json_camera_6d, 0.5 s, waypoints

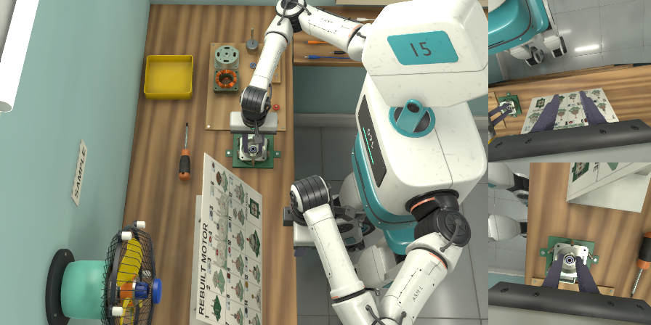R 27 -44 1765, 0 46 89, -100 -2 2, 31. L 127 179 1366, 0 46 89, -2 89 -46, 51. Base. Camera 1578, -1 -46 -89
{"right": {"position": [0.027, -0.044, 1.765], "rotation": [-0.028, 0.887, -0.461, -1.000, -0.023, 0.016], "gripper": 0.031}, "left": {"position": [0.127, 0.179, 1.366], "rotation": [1.000, 0.017, -0.014, -0.021, 0.887, -0.461], "gripper": 0.051}, "base": [0.000, 0.000, 0.000]}

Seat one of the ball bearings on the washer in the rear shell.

{"right": {"position": [0.027, -0.046, 1.761], "rotation": [-0.027, 0.885, -0.464, -1.000, -0.020, 0.021], "gripper": 0.028}, "left": {"position": [0.127, 0.179, 1.366], "rotation": [1.000, 0.006, -0.007, -0.008, 0.888, -0.460], "gripper": 0.051}, "base": [-0.001, 0.000, 0.000]}
